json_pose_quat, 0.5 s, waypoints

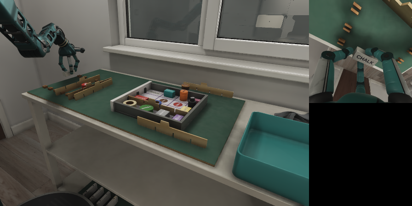R 542 335 70, 1 0 -100, -100 -2 -1, 35, tips 0 -30 153, 20 12 154, -21 12 154. Base. Camera -162 -692 407, 77 47 -43, 53 -85 1
{"arm": {"position": [0.542, 0.335, 0.070], "rotation": [0.002, -0.716, 0.699, -0.004], "gripper": 0.035, "thumb": [0.000, -0.030, 0.153], "index": [0.020, 0.012, 0.154], "middle": [-0.021, 0.012, 0.154]}, "base": [0.000, 0.000, 0.000]}

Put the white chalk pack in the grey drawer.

{"arm": {"position": [0.593, 0.247, 0.105], "rotation": [0.003, -0.613, 0.790, -0.004], "gripper": 0.020, "index": [0.015, 0.009, 0.152], "middle": [-0.016, 0.009, 0.153]}}
